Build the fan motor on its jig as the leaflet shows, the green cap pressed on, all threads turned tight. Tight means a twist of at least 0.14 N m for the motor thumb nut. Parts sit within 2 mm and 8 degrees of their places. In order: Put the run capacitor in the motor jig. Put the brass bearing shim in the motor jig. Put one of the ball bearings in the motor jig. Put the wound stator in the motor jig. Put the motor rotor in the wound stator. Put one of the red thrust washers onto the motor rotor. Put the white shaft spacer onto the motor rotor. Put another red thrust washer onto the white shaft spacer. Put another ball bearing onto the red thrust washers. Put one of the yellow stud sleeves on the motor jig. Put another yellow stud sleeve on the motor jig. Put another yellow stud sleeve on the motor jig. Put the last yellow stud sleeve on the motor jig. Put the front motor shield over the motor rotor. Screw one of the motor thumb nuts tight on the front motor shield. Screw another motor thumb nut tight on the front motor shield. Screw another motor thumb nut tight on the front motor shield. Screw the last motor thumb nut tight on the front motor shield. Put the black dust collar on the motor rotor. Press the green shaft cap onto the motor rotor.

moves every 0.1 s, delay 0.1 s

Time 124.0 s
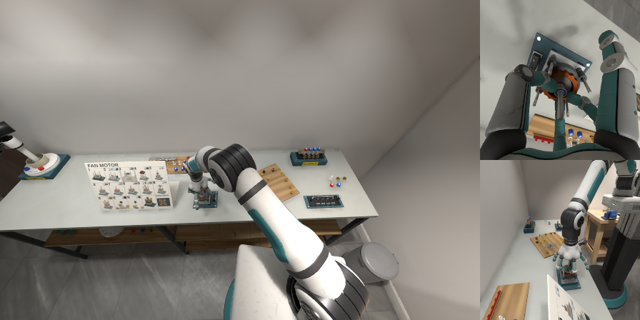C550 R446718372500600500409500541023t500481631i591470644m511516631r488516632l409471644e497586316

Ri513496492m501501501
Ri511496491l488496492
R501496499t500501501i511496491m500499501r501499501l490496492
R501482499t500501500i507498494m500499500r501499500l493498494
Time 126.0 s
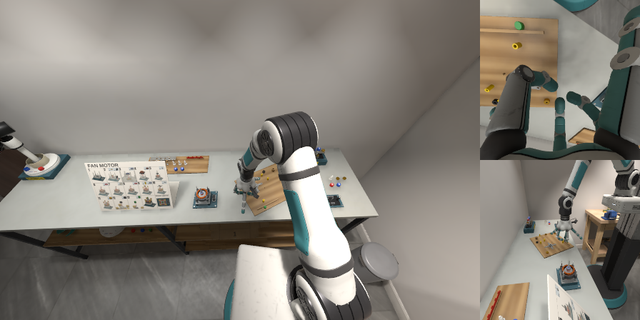C550 R511714369500600500409500541022t500481632i613464629m511515633r489515633l387463629e529564320

R551515497
R542521497
R530526497
R516524498
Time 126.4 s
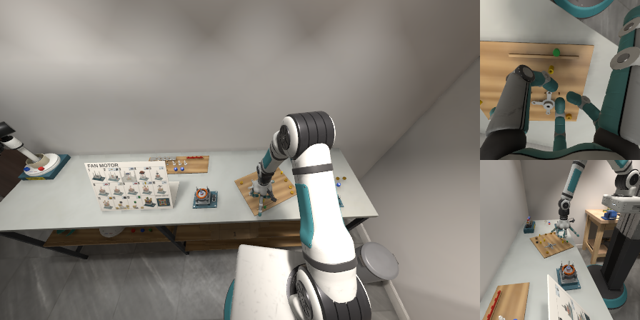C550 R532722369500600500409500541022t500481632i613464629m511515633r489515633l387463629e540567325

R506517499
R501508499
hold
hold
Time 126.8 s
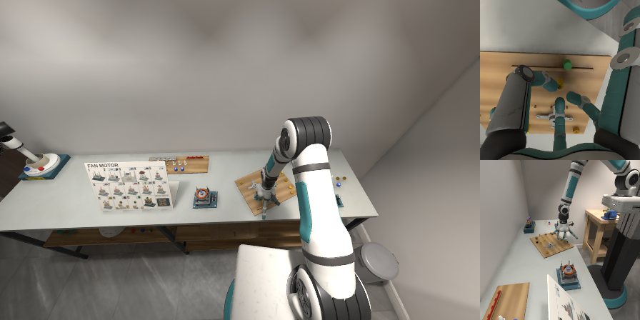C550 R536730368500600500409500541022t500481632i613464629m511515633r489515633l387463629e542573329

hold
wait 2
R500508499
R500515500
R501515500
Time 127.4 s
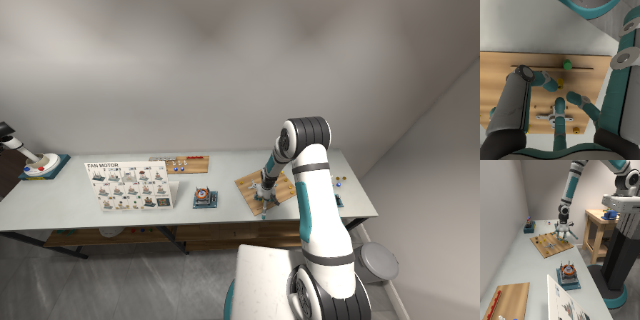C550 R536732369500600500409500541022t500481632i613464629m511515633r489515633l387463629e541576331

R501509499
R501504498
hold
R501499499
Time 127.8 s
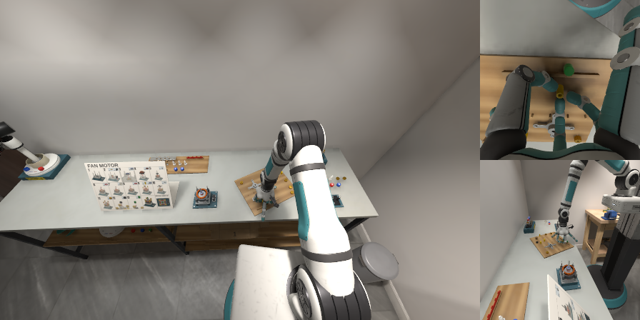C550 R536736369500600500409500541022t500481632i613464629m511515633r489515633l387463629e541578332

hold
Rt500501500m499499500r501498500
Rt500505500m497496500r503496500
hold
R500500499t500505500m497496500r503496500
Rt500505500m497496500r503496500
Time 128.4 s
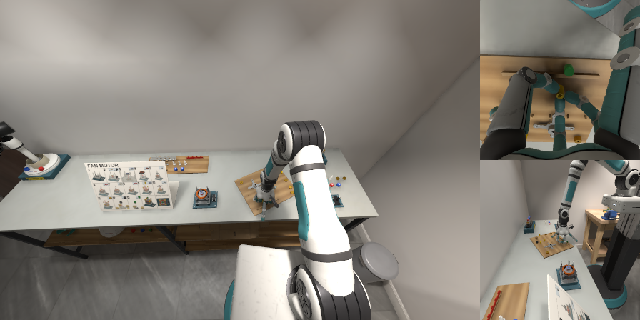C550 R536736369500600500409500541014t500485632i613464629m509512633r491512633l387463629e541578332

Rt500505500m497496500r503496500
Rt500499500m498498499r503496499
R501499499t500501498i499500501m499498498r501498498l501500500
Rt500504496i496501504m498497496r502497496l503501502
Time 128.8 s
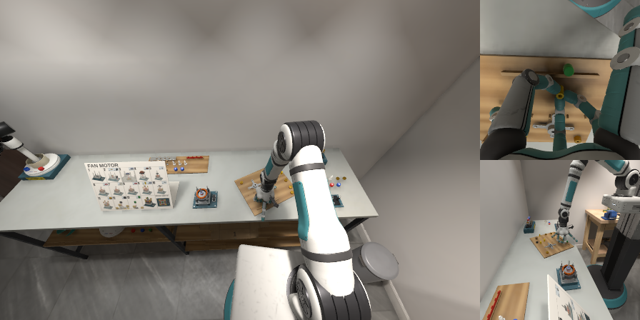C550 R536736369500600500409500541008t500487633i613464629m507510633r493509634l387463629e541578332

R501498499t500507495i494502505m497496496r503497496l506502505
R501496499t500506496i493502506m497497497l506502505
R501490499i494502505l505502504
R499484499i494502505l503501502
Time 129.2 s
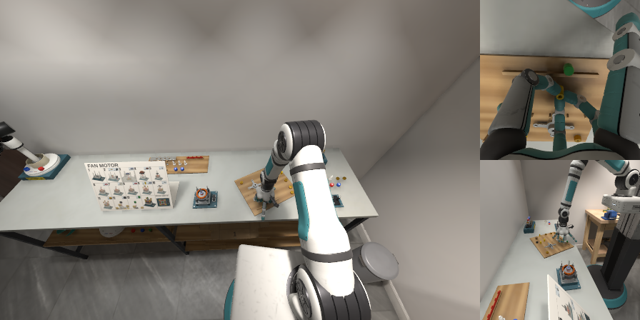C550 R536735369500600500409500541007t500488632i607465634m507510632r493509632l397467638e541578332

R489474500500499500500i494502505l502500501
R478467501i494502504m498496497
R466470503500498500500
R457477504500497500500
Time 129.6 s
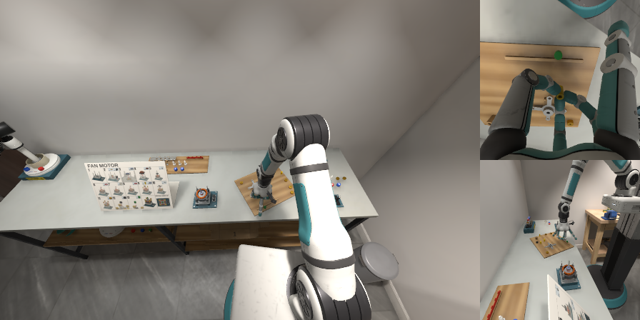C550 R529724369500600500409500540007t500488632i600468640m507509632r493509632l404468642e539570327

R452483505500497500500i496501502l496499498
R452486505500497501500i495502503
R452486505500496501500
R451486505500496501500i495501503
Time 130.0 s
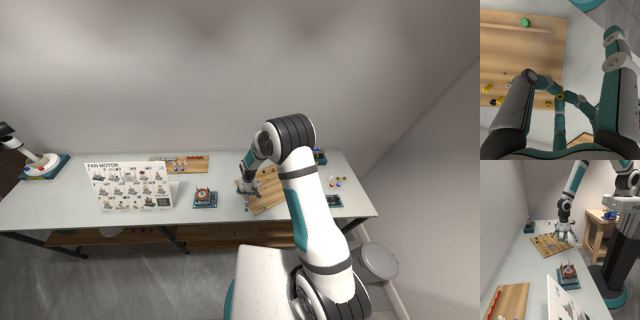C550 R509717372500600500407500536007t500488632i596469642m507509632r493509632l402468641e528567322

R451487504500496500500l501501500
R452487504500496500500
R452486505500496501500l503501502
R451486505500496501500l505502503
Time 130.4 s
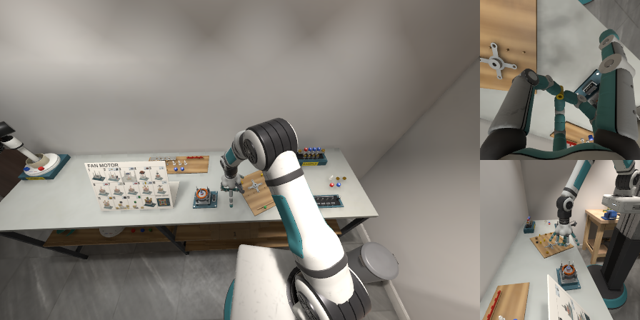C550 R487711374501600500405501530007t500488632i592470644m507509632r493509632l403468641e518568318

R451486504500496501500
R452486504500496501500l503501501
R452486505500496500500m497497497l502500501
R451486505500496500500l502500501
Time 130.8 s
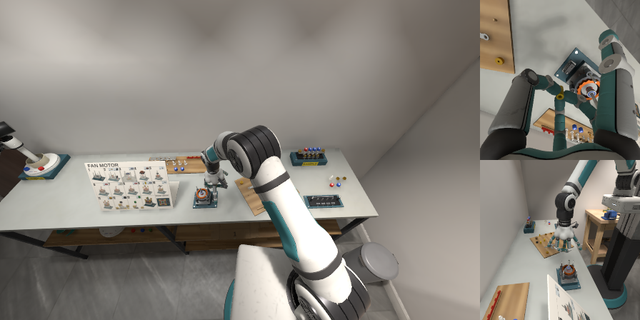C550 R465705376500600500403500524007t500488632i592470645m507509632r493509632l407470644e510572316

R451488504500497501500l503501501
R453491504500497501500
R460501504
R470512503
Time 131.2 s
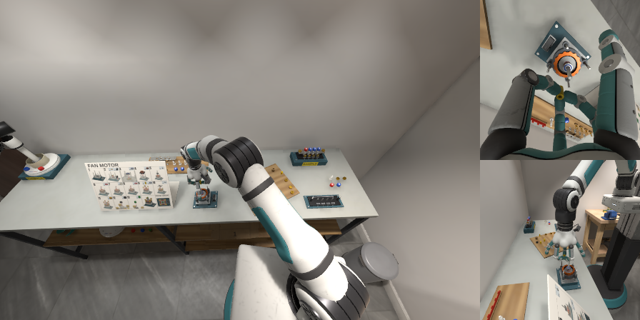C550 R444701379500600500402500520007t500489632i592470645m507510632r493509632l410471645e501580315

R485516501
R496513499
R501506499
hold
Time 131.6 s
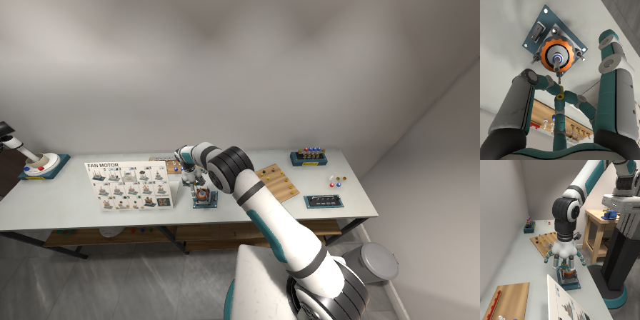C550 R438708379500600500402500520007t500489632i591470645m507510632r493509632l410471645e496589316

hold
hold
hold
R501499498
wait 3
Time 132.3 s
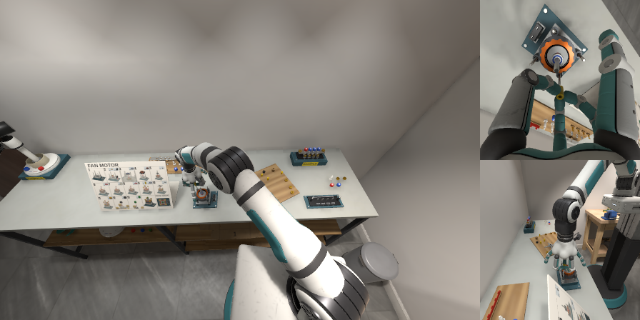C550 R438708379500600500402500520007t500489632i592470645m507510632r493509632l410471645e496589316

R501502500
R501505500
R501506499
R501505499501500500500
R501504499
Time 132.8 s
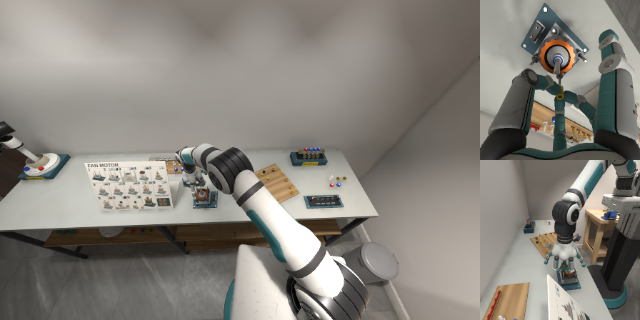C550 R438710379500600500402500520007t500489632i592470645m507510632r493509632l410471645e496591316

R501505499
R501509499
R501514499
R501516499
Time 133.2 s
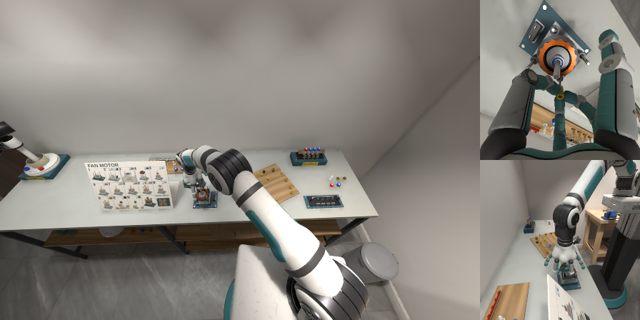C550 R438713380500600500402500520007t500489632i592470645m507510632r493509632l410471645e495593317

R501514499
R501510498
R501505499
hold
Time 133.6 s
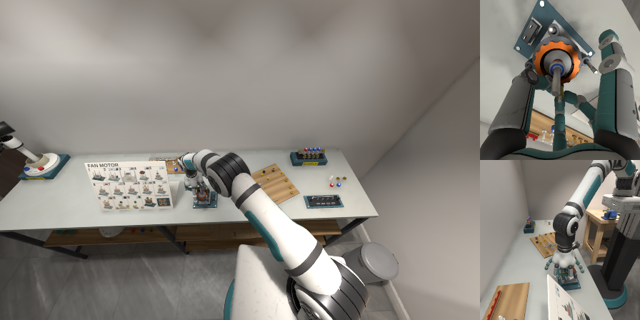C550 R438720380500600500402500520007t500489632i591470645m507510632r493509632l410471645e494597318

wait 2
Rt500502499m499498499r502498499
Rt500500499m500499500r500499500
Rt500499500m500501500r500501500
Rm500501500r499501500
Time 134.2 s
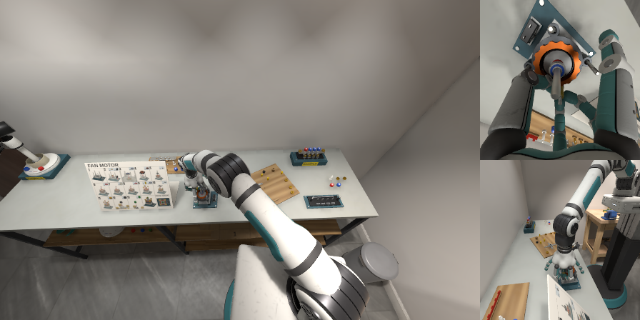C550 R438721380500600500402500520008t500488632i592470645m507510633r493509633l410471645e494598318

Rt500499499m501501499
Rt500499500m501501500r499501500
Rt500496500m502503499r498503499
Rm502503500
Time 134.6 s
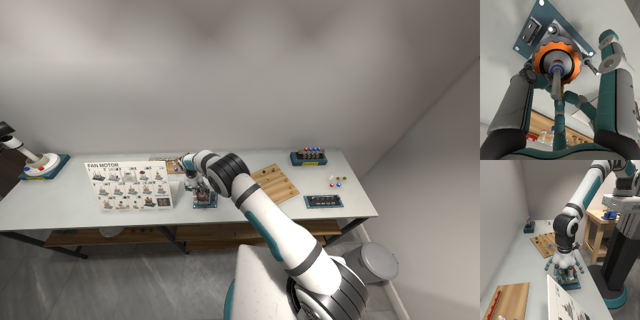C550 R438721380500600500402500520011t500486632i591470645m508511632r492510633l410471645e494598318

Rm501502500
Rt500498500
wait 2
R504482499t500498500i509497495m501502500r499502500l490497495
R510465501t500498501i515495490l484495491
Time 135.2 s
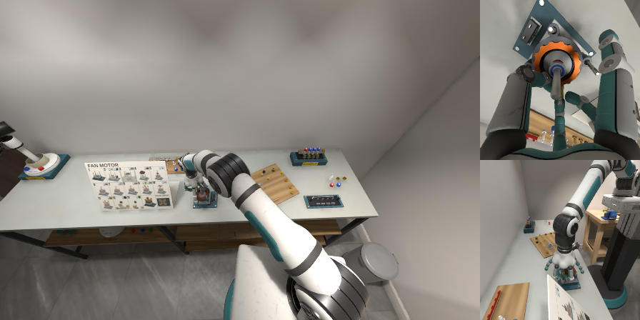C550 R438721380500600500402500520017t500483632i591470645m510514632r490513632l410471645e494598318

R524461505500501500500t500499501i514496490l485495490
R539470508500502500500l489496492
R549482512500504500500i506498495m501500500l492497493
R553494513500505500500l493498494
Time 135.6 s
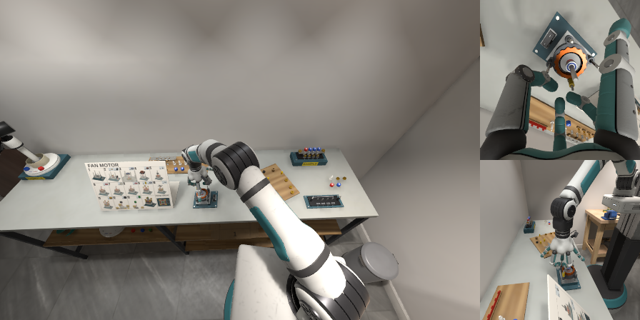C550 R448707382500600501402500521021t500481632i603466638m510515632r489515632l395466636e501584318

R554503513500505500500
R553506512500505500500l497499497
R553507512500506499500i504499497
R554507513500506499500
